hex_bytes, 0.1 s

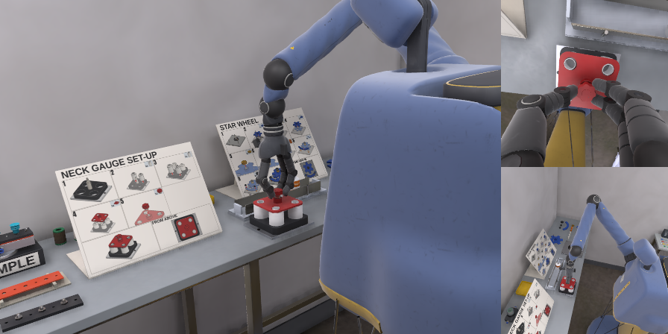R 52 512 1426, 1 100 -1, 76 0 66, 22, tips 0 -22 175, 15 22 177, -15 22 177. Base. Camera 629, -2 29 96, 100 6 0

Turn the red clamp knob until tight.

8087FB7FF80C7FAA54F3C800800800800800800800800800800800800
